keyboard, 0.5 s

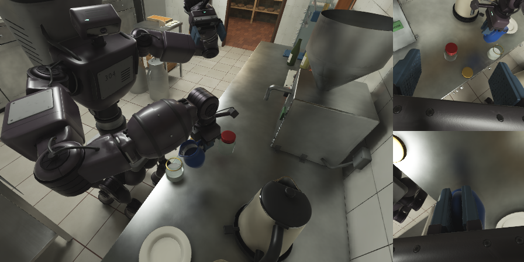R 52 471 428, 14 99 7, 56 -2 -83, 13. L 60 235 740, 36 49 -79, -92 3 -39, 94. Camera 646, 3 70 72, 100 -4 0

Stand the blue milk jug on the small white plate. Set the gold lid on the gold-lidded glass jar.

R> a37 r3 s102 k6 q11 j7 x13
